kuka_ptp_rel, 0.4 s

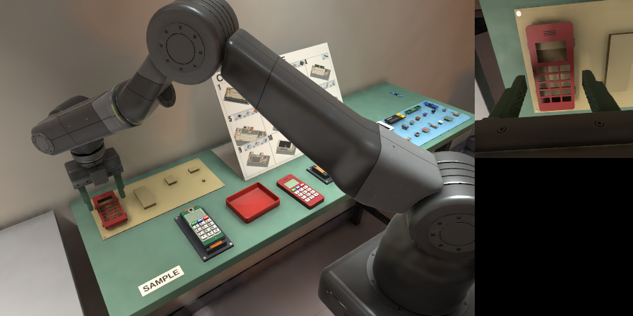R joints -42 66 49 0 66 41, 606 413 49, 0 0 -100, 3 -100 0, 66. Torso joints 462. Base. Camera -87 442 594, 70 -41 -58, -53 -85 -4

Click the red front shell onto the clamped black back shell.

PTP_REL {A1 -0.02, A2 1.55, A3 -0.06, A4 -0.03, A5 -1.35, A6 0.11}
